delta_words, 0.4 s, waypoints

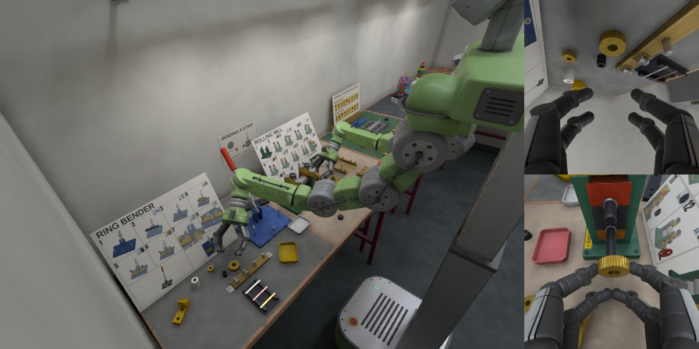R 227 785 1065, -50 71 -50, -71 0 71, 34, tips 18 -22 147, 18 28 147, -18 6 142, -18 -7 142. L -164 734 594, -20 62 -76, 97 0 -26, 49, tips 19 33 147, 18 -32 146, -18 -32 146, -18 32 146. Base. Camera 841, -4 58 82, 100 7 0

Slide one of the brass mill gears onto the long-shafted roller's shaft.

R down 2 near 2 tipaway 0 close 16t500514495i500480494m500497498r500503499 L down 1 near 1 tipaway 0 open 1i500500500m500500500r500500500 B500500500
